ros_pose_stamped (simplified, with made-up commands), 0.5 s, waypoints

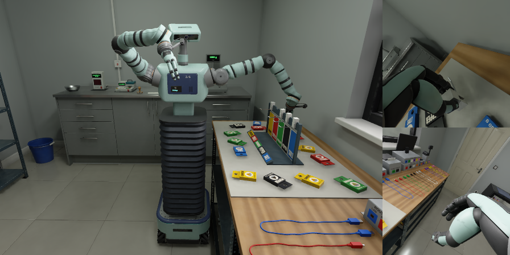R 565 12 431, 2 34 -94, 100 0 2, 34, tips 12 16 104, 18 63 105, 3 63 105. L -23 731 70, 0 0 -100, 99 -11 0, 15, tips 12 -23 104, 19 -50 106, 4 -52 105. Base. Camera 1501 96 538, -94 -3 -33, -3 100 0
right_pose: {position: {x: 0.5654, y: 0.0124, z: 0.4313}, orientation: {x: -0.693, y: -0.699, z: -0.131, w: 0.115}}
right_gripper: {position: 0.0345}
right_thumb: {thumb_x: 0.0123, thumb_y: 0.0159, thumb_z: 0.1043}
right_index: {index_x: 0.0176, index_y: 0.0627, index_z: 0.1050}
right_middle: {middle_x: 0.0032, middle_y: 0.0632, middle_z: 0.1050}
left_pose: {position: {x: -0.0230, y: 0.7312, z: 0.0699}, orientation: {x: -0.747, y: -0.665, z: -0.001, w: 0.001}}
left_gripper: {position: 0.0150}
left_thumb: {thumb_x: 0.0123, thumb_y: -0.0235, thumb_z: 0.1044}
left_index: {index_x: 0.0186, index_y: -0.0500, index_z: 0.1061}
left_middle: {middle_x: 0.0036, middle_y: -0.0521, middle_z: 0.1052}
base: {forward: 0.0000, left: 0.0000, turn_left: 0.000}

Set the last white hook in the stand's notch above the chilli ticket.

right_pose: {position: {x: 0.5654, y: 0.0120, z: 0.4313}, orientation: {x: -0.693, y: -0.699, z: -0.132, w: 0.115}}
right_thumb: {thumb_x: 0.0124, thumb_y: 0.0156, thumb_z: 0.1043}
right_index: {index_x: 0.0176, index_y: 0.0624, index_z: 0.1050}
right_middle: {middle_x: 0.0032, middle_y: 0.0633, middle_z: 0.1050}
left_pose: {position: {x: 0.0240, y: 0.6954, z: 0.1222}, orientation: {x: -0.632, y: -0.775, z: 0.001, w: 0.001}}
left_gripper: {position: 0.0000}
left_thumb: {thumb_x: 0.0149, thumb_y: -0.0439, thumb_z: 0.0971}
left_index: {index_x: 0.0170, index_y: -0.0349, index_z: 0.0999}
left_middle: {middle_x: 0.0037, middle_y: -0.0452, middle_z: 0.1023}
